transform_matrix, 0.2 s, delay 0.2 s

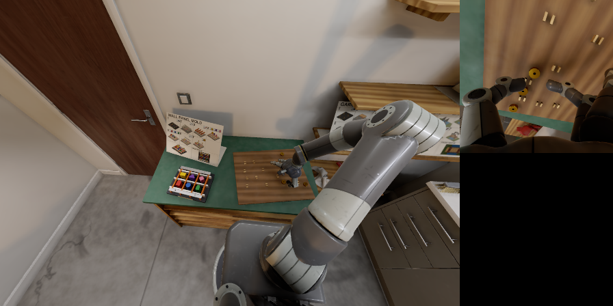R 505 -141 926, 4 3 -100, 90 43 5, 36, tips 0 -31 158, 30 125 156, 0 28 160, -30 125 157. Base. Camera 15 163 1791, 60 6 -79, 9 -100 0
matrix: -0.427 0.904 0.035 0.505 0.904 0.426 0.034 -0.141 0.016 0.046 -0.999 0.926; gripper: 0.036; thumb: 0.000 -0.031 0.158; index: 0.030 0.125 0.156; middle: 0.000 0.028 0.160; ring: -0.030 0.125 0.157
base: 0.000 0.000 0.000

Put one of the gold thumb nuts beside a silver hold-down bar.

matrix: -0.429 0.902 0.045 0.506 0.903 0.428 0.027 -0.143 0.005 0.052 -0.999 0.914; ring: -0.030 0.126 0.156
